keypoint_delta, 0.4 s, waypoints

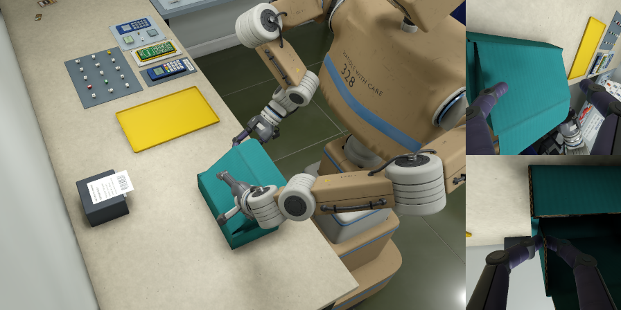R 22 958 760, -62 64 -46, 51 -12 -85, 0, tips 0 -7 146, 0 7 147. L 14 875 581, -28 74 61, -56 -65 52, 94, tips 0 56 146, 0 -55 147. Base. Camera 1053, 1 78 63, 100 -2 0

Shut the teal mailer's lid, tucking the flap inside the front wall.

R500500500500501499500501499t500515492i500477488 L471534541586500537426498471t500500500i500500500 B500500500
